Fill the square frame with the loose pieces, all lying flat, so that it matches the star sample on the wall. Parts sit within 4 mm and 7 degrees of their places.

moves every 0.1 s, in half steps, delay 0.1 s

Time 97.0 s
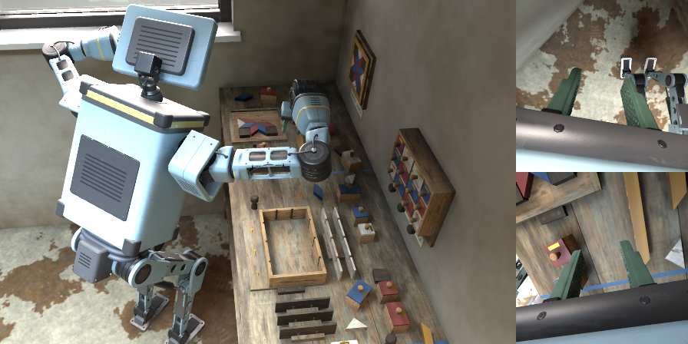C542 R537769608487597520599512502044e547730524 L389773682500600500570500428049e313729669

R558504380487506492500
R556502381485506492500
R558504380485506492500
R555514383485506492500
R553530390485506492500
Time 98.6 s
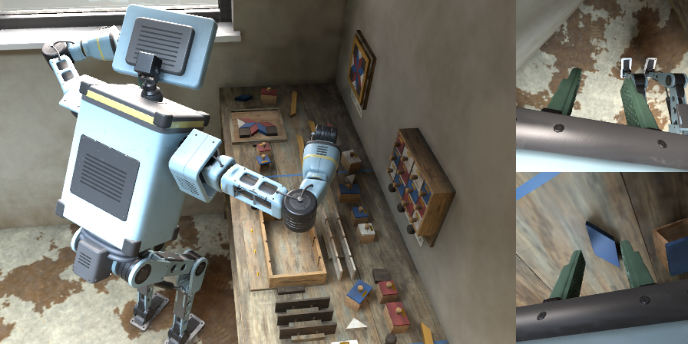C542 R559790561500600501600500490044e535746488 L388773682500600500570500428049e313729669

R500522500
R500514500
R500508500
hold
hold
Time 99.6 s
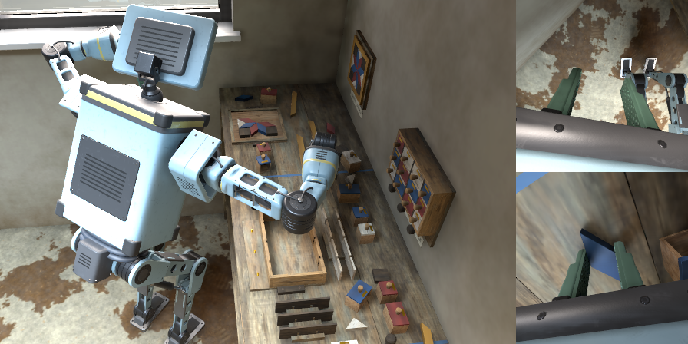C542 R559797561500600501600500490030e534746488 L389773682500600500570500428049e313729669

R500500500500500500491
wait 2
R500464500
R500428500
R501406502
R499402504
R487410525498496501500
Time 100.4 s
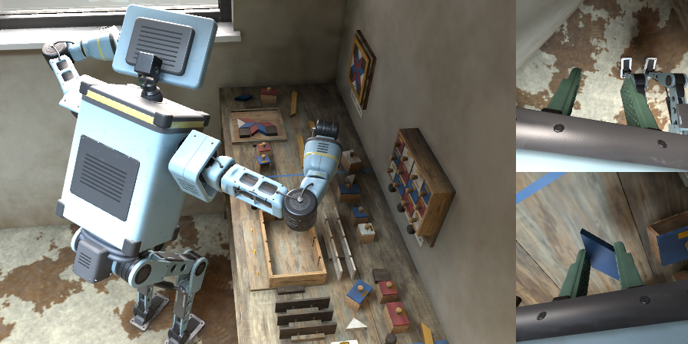C542 R559781561500600501599500490030e535745489 L389773682500600500570500428049e313729669

R472426549
R458454572500496500500
R452478585500494500500
R447492591500494500500e524462574
R447500591500494500500
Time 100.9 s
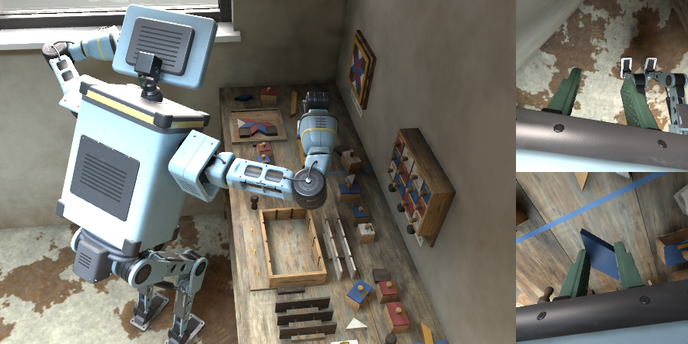C542 R550767578500600500600500495030e543738503 L389773682500600500570500428049e313729669

R448498593
R447502591501496502500
R445500591503494501500
R447500591502494499500
R448500593502494499500
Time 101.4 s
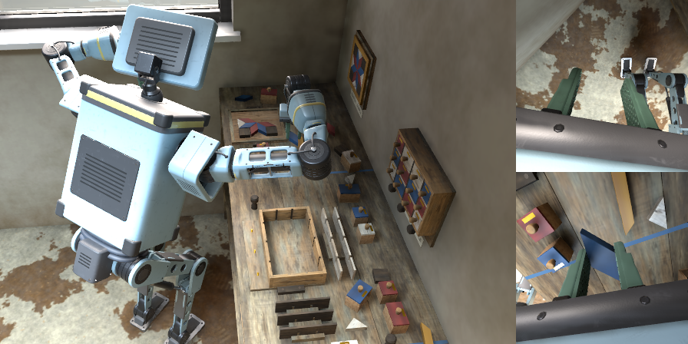C542 R535767602500600500600500499030e547729525 L389773682500600500570500428049e313729669

R448500593500496500500e493474595
R447500591500496500500e486472593
R447500591502494499500
R447500591502494499500
R447500591
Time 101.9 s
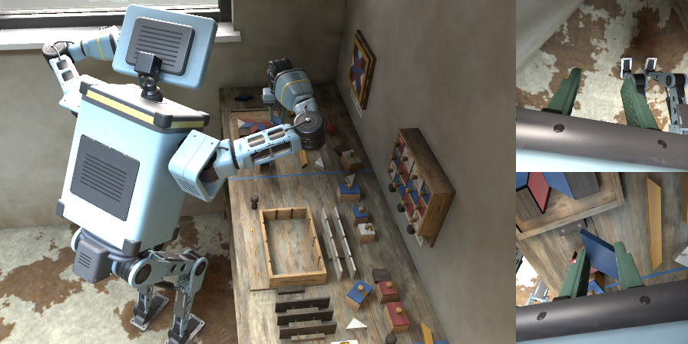C542 R521767627500600500600500504030e545723551 L389773682500600500570500428049e313729669

R449500590500496500500
R449500590500494500500
R448502593502494499500e449488588
R447506591502494499500
R451518587502494499500
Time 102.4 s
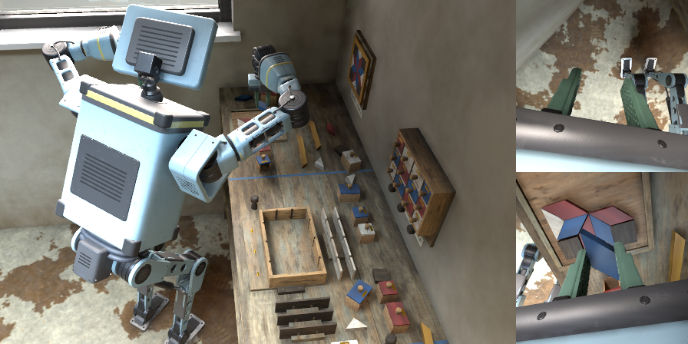C542 R507767652500600500600500509030e534721577 L389773682500600500570500428049e313729669

R454536578
R471562554502496499500
R486582528
R496580508500498500500
R498562501
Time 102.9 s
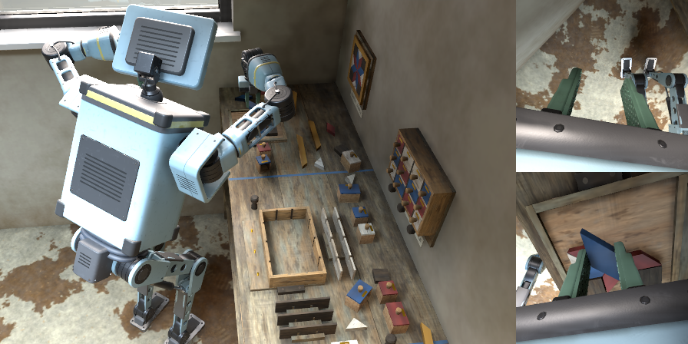C542 R498782667500600500599500512030e523727593 L389773682500600500570500428049e313729669

R500534500
hold
hold
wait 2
R499506498
R499512498
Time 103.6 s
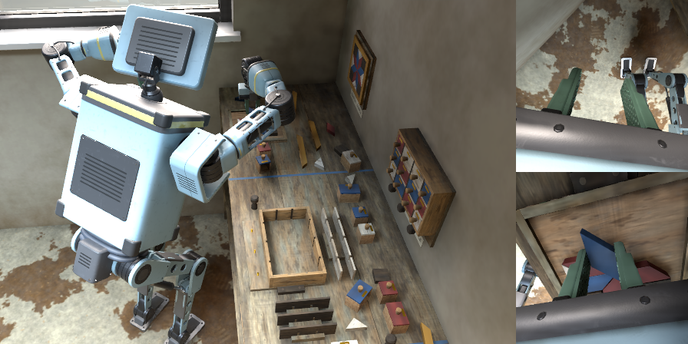C542 R498788667500600500599500512030e523731593 L389773682500600500570500428049e313729669

R500520500
R500524500
R497522499
R497514497
R499508498
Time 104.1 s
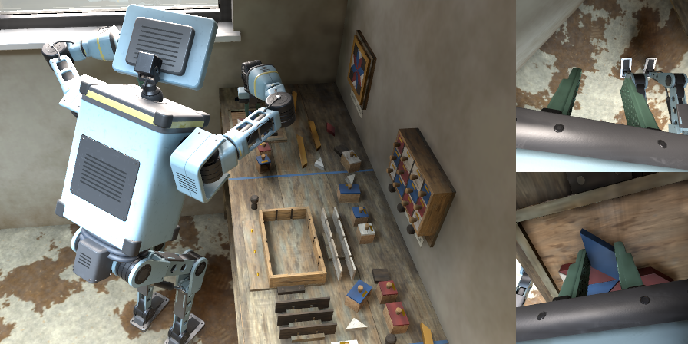C542 R498793666500600500599500512030e524733593 L389773682500600500570500428049e313729669

R499506498
hold
hold
hold
R500500500501500502510
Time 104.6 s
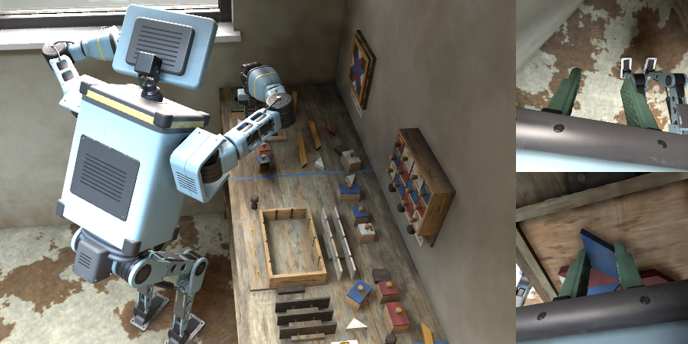C542 R498794666500600500599500512030e524734593 L389773682500600500570500428049e313729669

R500500500501500502506
hold
hold
hold
hold
R500464500
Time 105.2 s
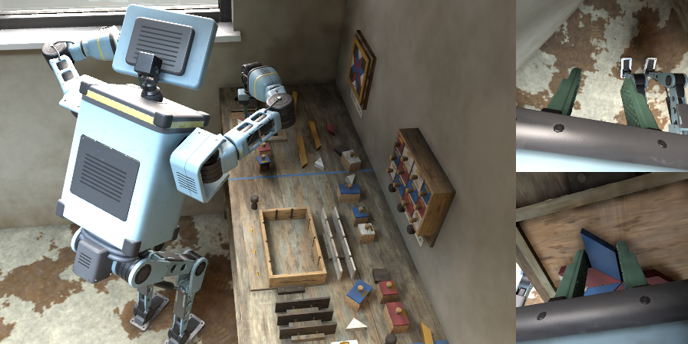C542 R498794666499600500599501512036e524734593 L389773682500600500570500428049e313729669

R503430497500502500508
R511414475502508499500
R520424445500514500500e531452454
R533450414500520500500
R542482390500522500500
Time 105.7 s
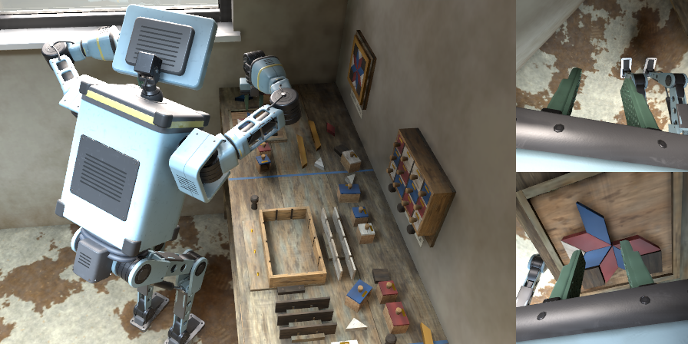C542 R501777658500600501600500505044e528726587 L388773682500600500570500428049e313729669

R547498378498524501500
R547502378498524501500
R545502378498522501500
R544502376498522501500e538508376
R545502378498524501500e527512376
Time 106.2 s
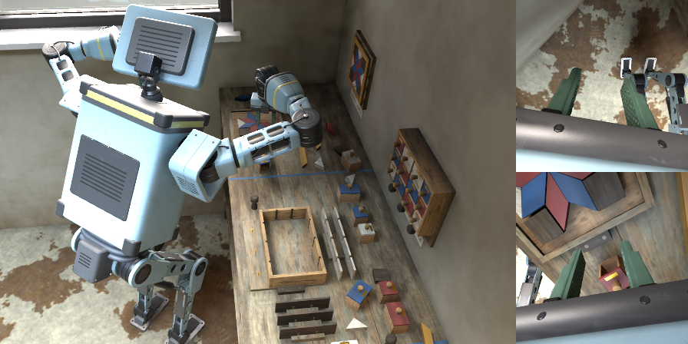C542 R513776626500600501599500484044e544725558 L389773682500600500570500428049e313729669

R545504378498524501500e519520370
R545504378498524501500e508526369
R547502378498524501500
R546502376498524501500
R544502376498524501500
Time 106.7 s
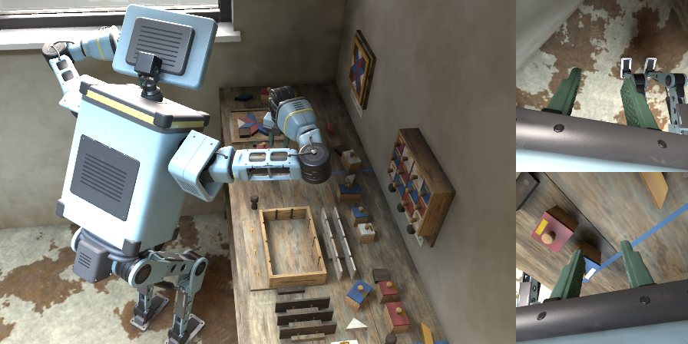C542 R525777593500600501593501462044e547731523 L389773682500600500570500428049e313729669

R542504377498524501500
R542504377500524500500
R542502377500522500500
R540502376498522501500
R539504374498524501500e420532402
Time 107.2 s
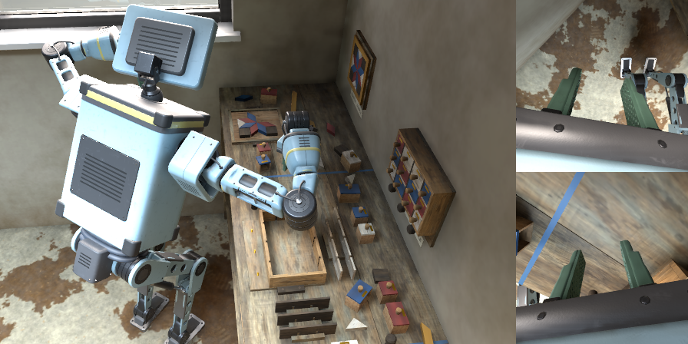C542 R536777561500600502582501443044e535745489 L389773682500600500570500428049e313729669

R539504374497524499500e410504403
R541502373497524499500e402476412 Le500498500
R542500377498524501500e401456423
R544502376498524501500e401436435
R543500379499522498500e414440456
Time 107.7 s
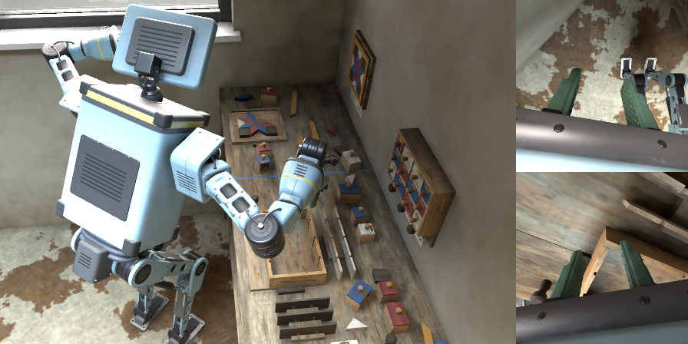C542 R547778527499600501568502426044e510744464 L389773682500600500570500428049e313729669

R546500376499524498500
R545502378499524498500
R544502376498524501500
R542502377498524501500e472498490
R538502378499522498500e479506492
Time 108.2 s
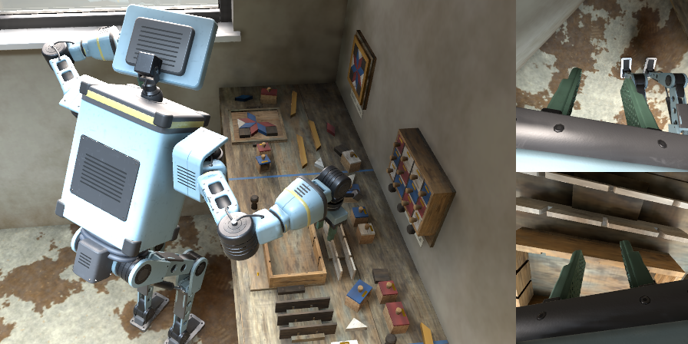C542 R559779494499600501550501413044e493735456 L389773682500600500570500428049e313729669

R536504377499522498500e488504495
R533504374498524501500e497502499
R531502376498524501500
R529502375498524501500
R525502376498522501500
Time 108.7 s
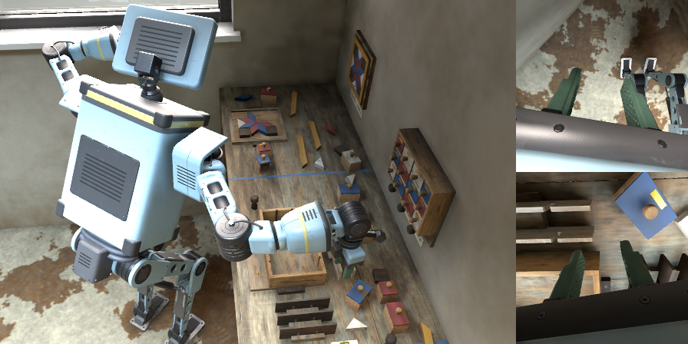C542 R568779460500600501530501405044e491736455 L389773682500600500570500428049e313729669

R523502383499522498500e535498512
R523502396499520498500e539502517
R520502418498516501500e547500521
R514502441498510501500
R509502470
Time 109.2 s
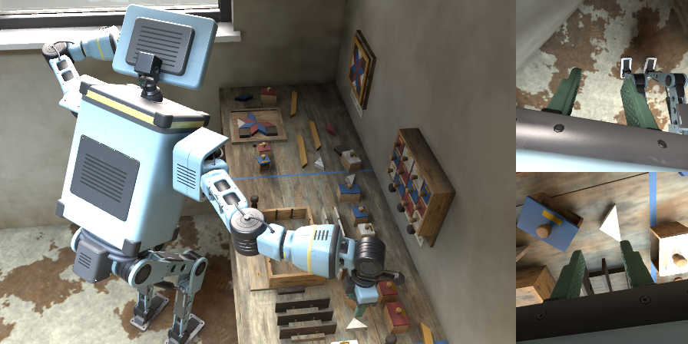C542 R573779433500600501513501401044e500734459 L389773682500600500570500428049e313729669

R504502492497502499500
hold
R501500502500500500500
hold
hold
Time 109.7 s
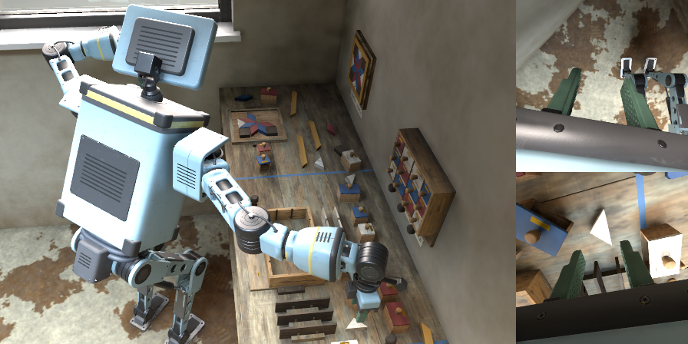C542 R573779430500600501511501401044e503734460 L389773682500600500570500428049e313729669

R506510504
R511520509500498500500
R509530508
R503534503
R500534500
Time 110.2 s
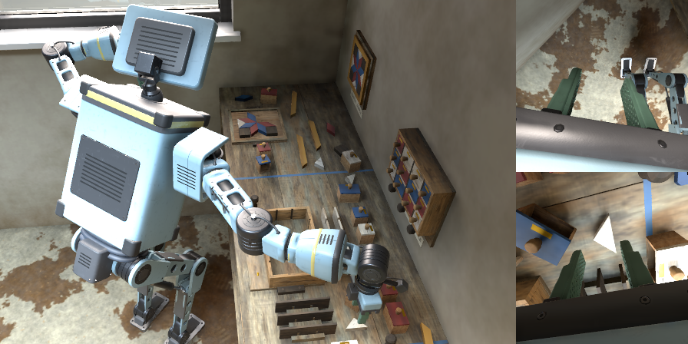C542 R575784432500600501512501401044e504736460 L389773682500600500570500428049e313729669

R499530498
R499518498
R500506500
hold
hold
R498518501
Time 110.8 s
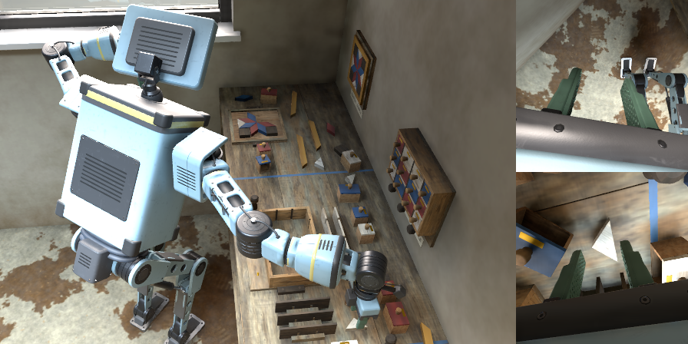C542 R575789431500600501512501401044e503739460 L389773682500600500570500428049e313729669

R497534499
R499534498
R500524500
R501514502
R500506500498500501500
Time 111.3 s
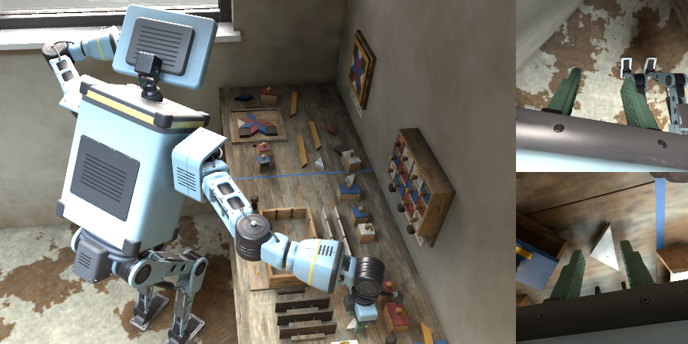C542 R575796431500600501512501401044e503741460 L389773682500600500570500428049e313729669

hold
hold
R500500500500500500480
hold
hold
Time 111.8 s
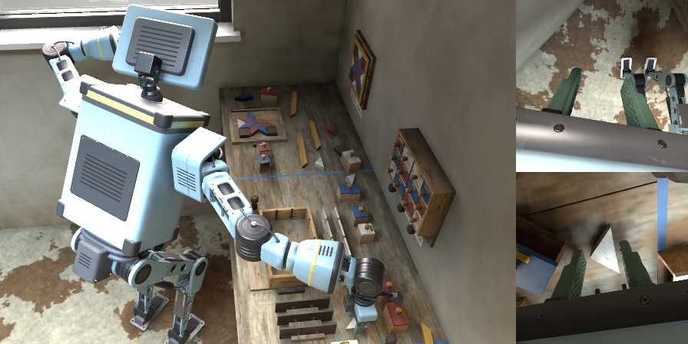C542 R575796431500600500512500401035e503741460 L389773682500600500570500428049e313729669

hold
hold
R500500500500500500492
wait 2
R500464500e504490501
R500428500e507474502
R500406500
R497400505
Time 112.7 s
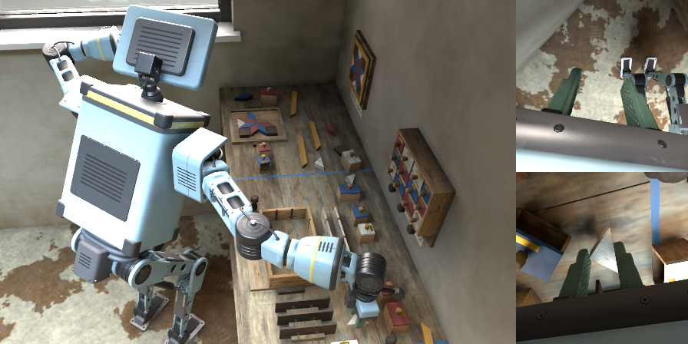C542 R575789431500600500512500401030e503739460 L389773682500600500570500428049e313729669

R491410530503500501500
R481426559504500501500
R472454583504500501500
R466478595506500500500e445484480
R466494602
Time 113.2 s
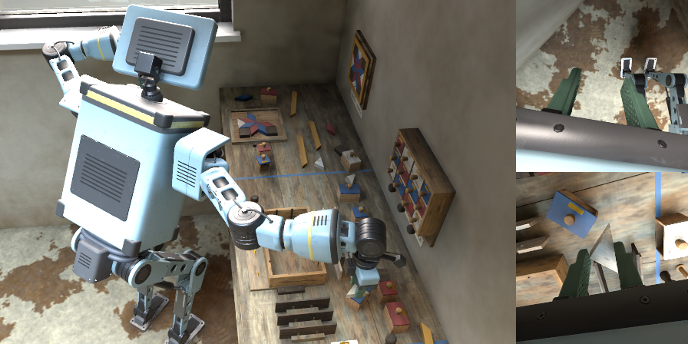C542 R571768442500600501512502401030e497729459 L389773682500600500570500428049e313729669

R466502603507500502500
R467502605507500502500
R466502603507500502500
R464502604e483508493
R466502603504502501500e490510495
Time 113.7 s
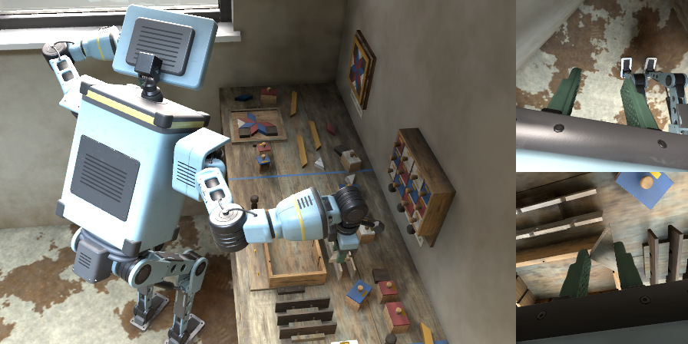C542 R562767470499600506513506401030e487727455 L389773682500600500570500428049e313729669

R466502603506502500500e497504499
R466502603507500502500e504504501
R466500603507500502500
R466500603
R466502603504500501500
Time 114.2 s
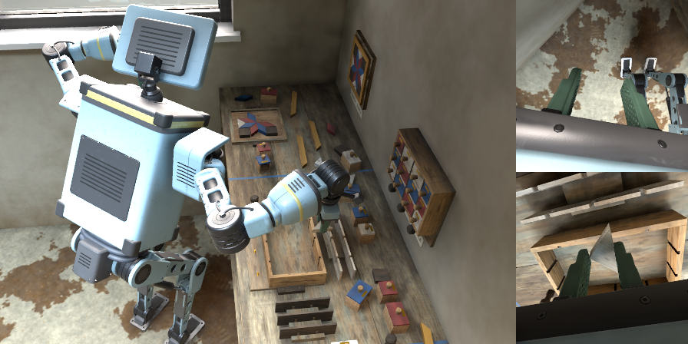C542 R553767497499600509512509401030e487728455 L389773682500600500570500428049e313729669

R465502606506500500500e533502510
R466500603506500500500
R466500603507500502500
R466500603
R466500602504500501500e562500528
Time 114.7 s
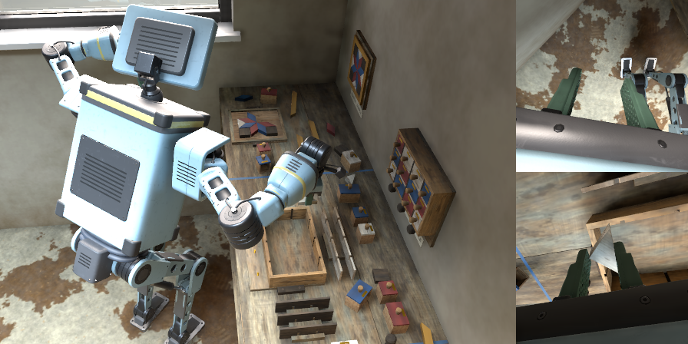C542 R543767525498599513512513402030e496726458 L389773682500600500570500428049e313729669

R466500602504500501500
R467500601504500501500
R468500603506498500500
R467500601
R466500602504500501500e592534577
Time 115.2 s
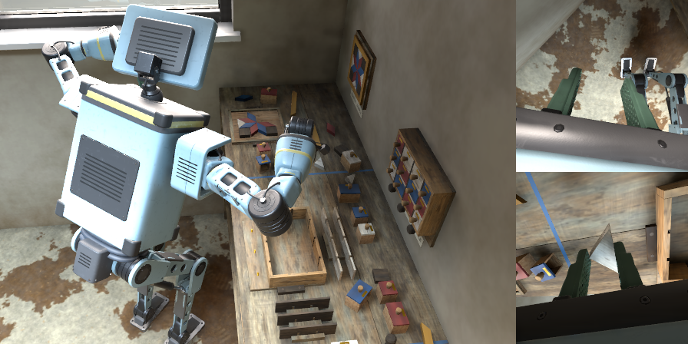C542 R534767552498599517512517402030e515726469 L389773682500600500570500428049e313729669

R466500603505500503500
R467500601504500501500
R466500602504500501500
R466500602504500501500e570564637
R466500603504500501500
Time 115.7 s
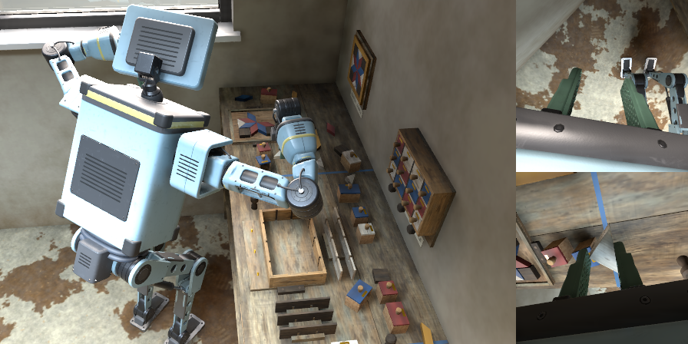C542 R525767579497598520512521403030e540740497 L389773682500600500570500428049e313729669

R464500604506500500500
R464502602
R466500602504500501500e509514619
R466500602504500501500e501494607
R466500602506500500500e494488599
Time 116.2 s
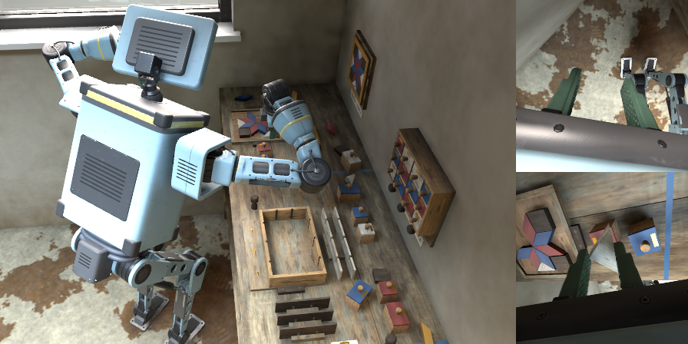C542 R516767607496597524512524404030e549750533 L389773682500600500570500428049e313729669

R466502602e489494596
R469514598506500500500
R471530591
R479558566504500501500
R487578538504500501500
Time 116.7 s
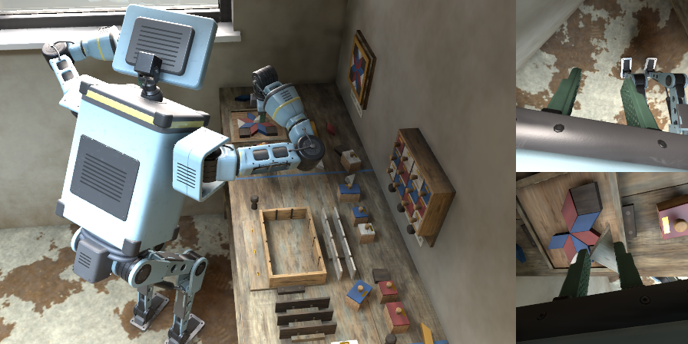C542 R507770634496596527512528405030e545750558 L389773682500600500570500428049e313729669

R496578514
R499564503
R500534500
hold
R499500498
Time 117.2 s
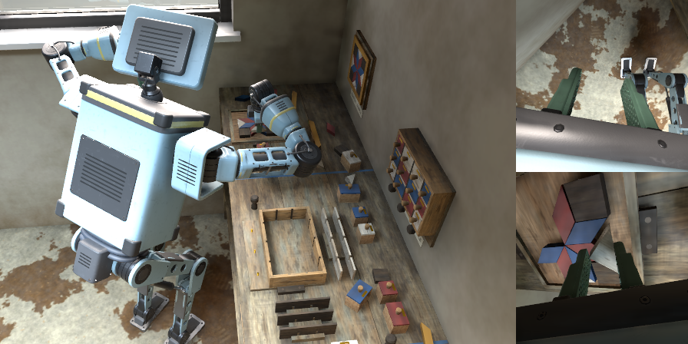C542 R505786639496596529511529405030e544759559 L389773682500600500570500428049e313729669

hold
R500502500
R503506501
R504514501
R502520499
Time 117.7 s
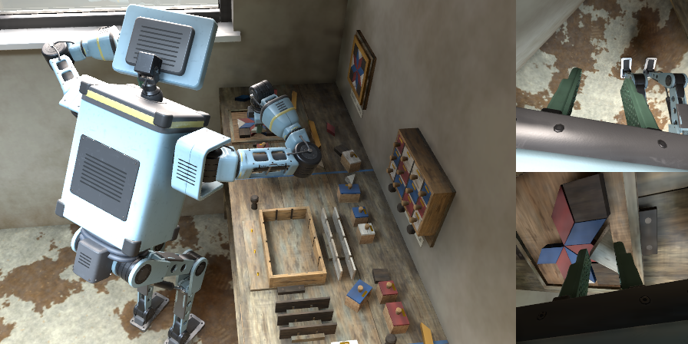C542 R505787639496596529512529405030e544759559 L389773682500600500570500428049e313729669

R500524500
R501520502
R499514504
R499510504
hold
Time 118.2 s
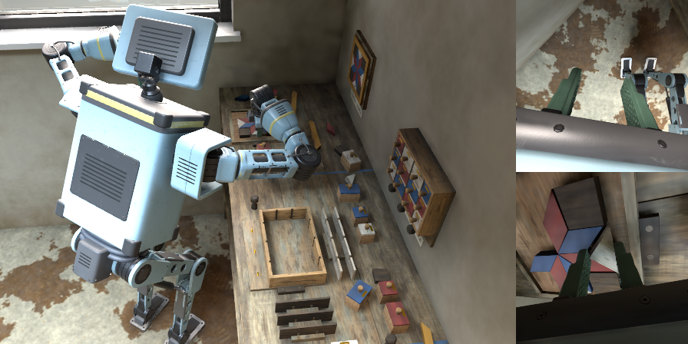C542 R506792639496596529511529405030e543761558 L389773682500600500570500428049e313729669

R501502502
hold
hold
hold
R500500500499500498510
R500500500499500498507
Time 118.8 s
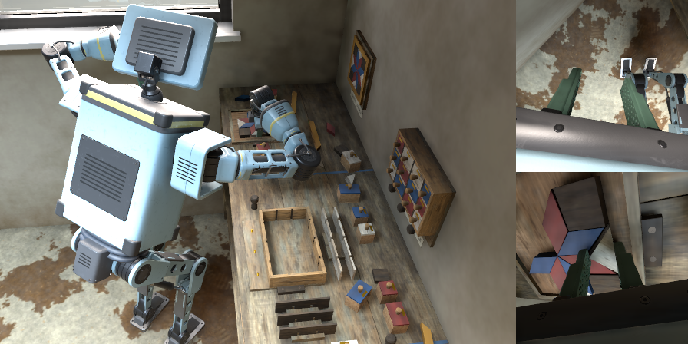C542 R506793640496596529511529405030e543762558 L389773682500600500570500428049e313729669

R500500500500500500500
hold
R500500500
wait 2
R500466500
R501430497500502500521
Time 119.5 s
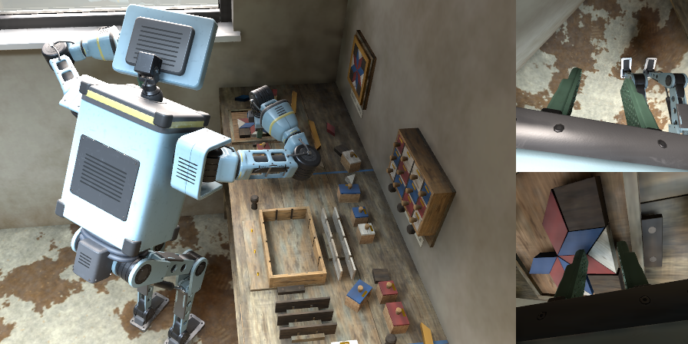C542 R506793640497596529512529405037e543762558 L389773682500600500570500428049e313729669

R508404485501510502500
R520402464499518504500e513450483
R539426433500524506500e523460440
R553460405499526509500e525478402
R561486390499528509500e520488374
